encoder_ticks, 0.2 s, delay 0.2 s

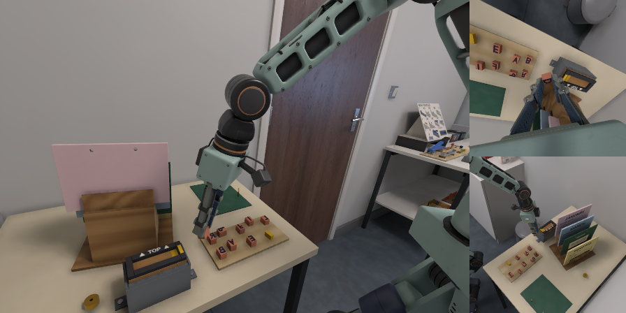R joints 13 32 20 104 -23 34 33, 583 15 132, 24 -3 -97, 21 98 3, 22. Torso joints 335. Base. Camera 480 392 433, 12 -93 -35, -99 -15 7
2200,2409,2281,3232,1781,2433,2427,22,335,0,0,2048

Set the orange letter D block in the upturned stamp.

2298,2468,2439,3186,1713,2356,2105,0,334,0,0,2048
